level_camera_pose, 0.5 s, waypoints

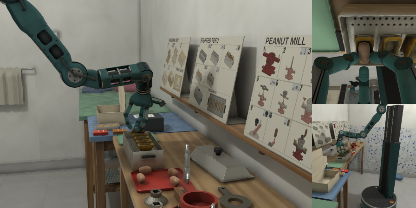R -88 357 1363, -25 97 -5, -29 -12 -95, 20, tips 0 -18 152, 16 9 152, -15 9 151. Base. Camera 1259, 0 19 98, 100 0 0
R478589591475597495471488405020t500500500i500500500m500500500 B500500500

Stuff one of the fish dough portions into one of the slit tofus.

R478589590475597495471488405022t500499500i502501500m498501500
